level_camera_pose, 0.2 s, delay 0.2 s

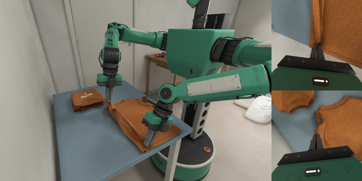R -135 329 582, -13 99 -8, 88 15 44, 3. L 49 409 374, -36 90 -23, 77 43 48, 3. Base. Camera 433, 0 44 90, 100 0 0
R466582396487599492588515544003 L512602344464590477577543548003 B500500500

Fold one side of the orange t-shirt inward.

R459584389495600496583506556004 L512602344464590477577543548004
